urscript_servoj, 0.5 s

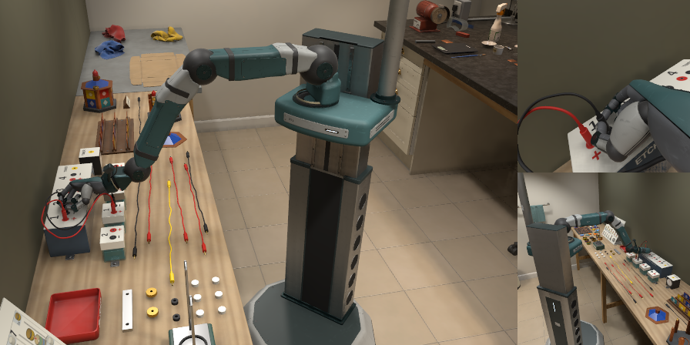R joints 41 80 71 -40 72, 655 -474 116, 89 -2 -46, -1 -100 1, 0, tips 18 35 106, 19 56 109, 6 46 62. Torso joints 829. Base. Camera 1353 645 947, -72 -47 -50, -55 83 1
servoj([0.7208, 1.4013, 1.2470, -0.7039, 1.2578])
rq_move(254)
set_thumb([0.018, 0.035, 0.106])
set_index([0.019, 0.056, 0.109])
set_middle([0.006, 0.046, 0.062])
set_torso([0.829])
set_base([0.000, 0.000, 0.0000])

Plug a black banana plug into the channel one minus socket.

servoj([0.7178, 1.4410, 1.2242, -0.7073, 1.2607])
rq_move(255)
set_thumb([0.021, 0.059, 0.090])
set_index([0.025, 0.031, 0.089])
set_torso([0.828])
set_base([0.000, 0.000, -0.0003])
